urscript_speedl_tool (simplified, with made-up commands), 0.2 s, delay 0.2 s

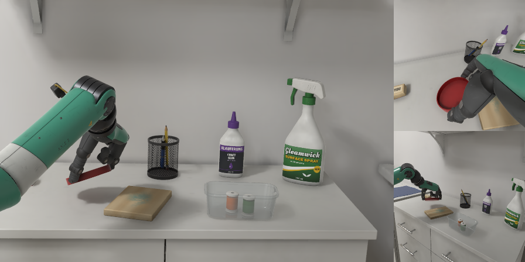R -218 429 1289, -36 89 26, 58 0 81, 65, tips 21 0 153, 21 117 155, 9 55 82. Camera 1355, 1 25 97, 100 -4 0

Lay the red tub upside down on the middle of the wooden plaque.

speedl(in_tool([-0.051, 0.026, -0.064, -0.01, -0.69, 0.01]), a=5)
rq_move(147)
set_thumb([0.007, -0.001, 0.000])
set_index([0.000, 0.000, 0.000])
set_middle([0.000, 0.000, 0.000])
